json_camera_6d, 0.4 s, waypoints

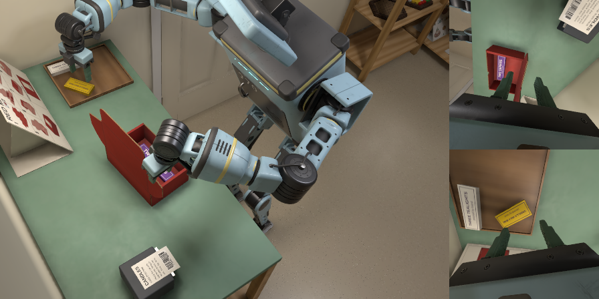R -512 -270 1598, -10 58 81, 83 50 -25, 63. L -175 64 1222, -25 43 87, -71 53 -46, 44. Base. Camera 2128, 11 -57 -81
{"right": {"position": [-0.512, -0.270, 1.598], "rotation": [0.549, -0.644, 0.533, 0.829, 0.498, -0.252], "gripper": 0.063}, "left": {"position": [-0.175, 0.064, 1.222], "rotation": [0.661, 0.729, -0.176, -0.709, 0.531, -0.465], "gripper": 0.044}, "base": [0.000, 0.000, 0.000]}

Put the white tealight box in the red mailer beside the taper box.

{"right": {"position": [-0.608, -0.352, 1.687], "rotation": [0.835, -0.381, 0.397, 0.538, 0.716, -0.445], "gripper": 0.063}, "left": {"position": [-0.175, 0.064, 1.222], "rotation": [0.661, 0.729, -0.177, -0.709, 0.531, -0.465], "gripper": 0.044}, "base": [0.000, 0.000, 0.000]}
